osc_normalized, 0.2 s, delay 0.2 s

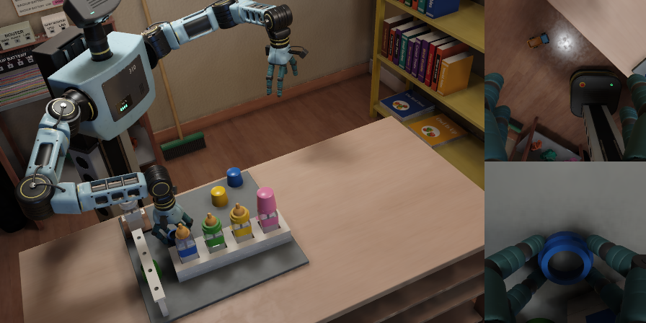R 417 -282 29, 0 0 -100, 94 34 0, 36, tips 19 -26 131, 19 27 131, -19 27 131, -19 -26 131. L 539 267 254, 0 0 -100, 0 -100 0, 112, tips 19 66 131, 19 -66 131, -19 -66 131, -19 66 131. Base. Camera 1145 -994 1107, -41 64 -64, 88 45 -11

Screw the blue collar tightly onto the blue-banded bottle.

[0.018, -0.012, 0.316, 0.001, -0.002, -0.109, 0.61, 0.000, 0.000, 0.000, 0.000, 0.000, 0.000, 0.000, 0.000, 0.000, 0.000, 0.000, 0.000, 0.000, 0.000, 0.000, 0.000, 0.000, 0.000, -1.00, 0.000, 0.000, 0.000, 0.000, 0.000, 0.000, 0.000, 0.000, 0.000, 0.000, 0.000, 0.000, 0.000, 0.000, 0.000]
